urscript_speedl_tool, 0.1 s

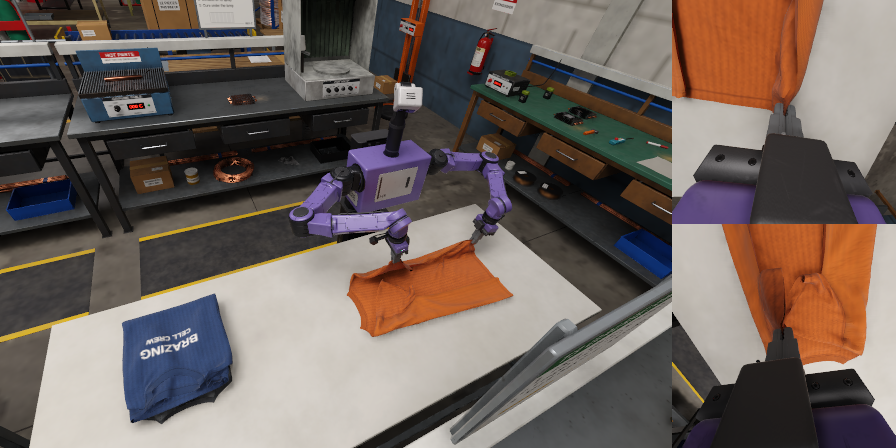R 298 919 830, 16 98 6, 33 0 -94, 3. L 711 999 1041, -18 98 -2, -33 -4 94, 5. Base. Camera 1909, 5 67 74, 100 -7 0

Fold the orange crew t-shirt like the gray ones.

speedl(in_tool([-0.018, 0.080, 0.021, 0.16, -0.02, 0.02]), a=5) # right
rq_move(255) # right
speedl(in_tool([-0.001, -0.037, -0.045, -0.15, 0.04, -0.02]), a=5) # left
rq_move(237) # left
set_base([0.000, 0.000, 0.00])
